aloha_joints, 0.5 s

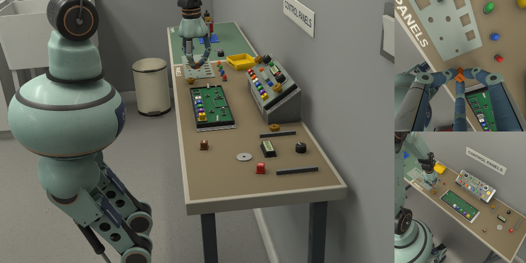R joints -24 16 131 -5 26 82, 314 148 65, 0 1 -100, 60 -80 -1, 14, tips 0 -15 146, 12 8 145, -14 8 146. Torso joints 289. Base. Camera 231 -1361 542, 4 90 -43, 99 -8 -7
[-0.418, 0.279, 2.289, -0.094, 0.460, 1.426, 0.10, 0.000, -0.015, 0.146, 0.012, 0.008, 0.145, -0.014, 0.008, 0.146, 0.289, 0.000, 0.000, 0.000]

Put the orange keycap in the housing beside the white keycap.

[-0.012, 0.209, 2.411, -0.001, 0.395, 1.244, 0.00, 0.000, -0.010, 0.143, 0.003, 0.004, 0.141, -0.003, 0.004, 0.141, 0.289, 0.000, 0.000, 0.000]
